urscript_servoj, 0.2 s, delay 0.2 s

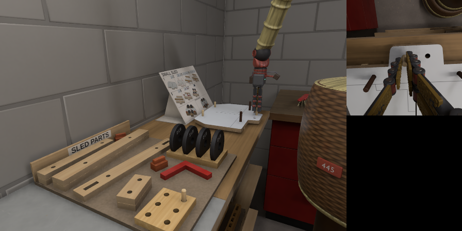R joints 101 37 36 75 0 31 -52, -93 -606 69, 0 0 -100, 76 65 0, 9. Torso joints 424. Base. Camera 707 321 390, -32 -90 -29, -94 34 -3
servoj([1.7712, 0.6461, 0.6278, 1.3167, -0.0022, 0.5432, -0.9066])
rq_move(238)
set_torso([0.424])
set_base([0.000, 0.000, 0.0000])

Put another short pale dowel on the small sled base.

servoj([1.7711, 0.6619, 0.6312, 1.3088, -0.0018, 0.5326, -0.9068])
rq_move(255)
